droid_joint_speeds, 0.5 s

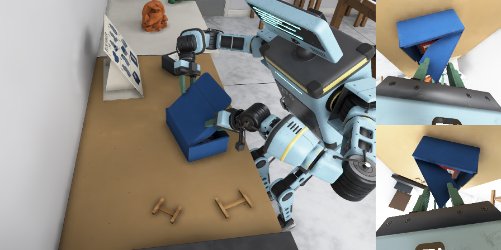R joints 103 58 -55 111 103 -65 118, 535 -175 149, 24 70 -67, -87 -15 -47, 44. L joints 124 47 -82 113 97 -50 135, 531 62 150, 25 -70 -67, 87 -14 47, 44. Torso joints 307. Base. Camera 941 747 841, -31 -69 -66, -92 38 3

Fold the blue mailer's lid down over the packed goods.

[0.05, -0.02, 0.03, -0.23, 0.22, -0.20, 0.04, 0.40, 0.00, 0.00, 0.00, 0.00, 0.00, 0.00, 0.00, 0.60, 0.000, 0.000, 0.000, 0.000]
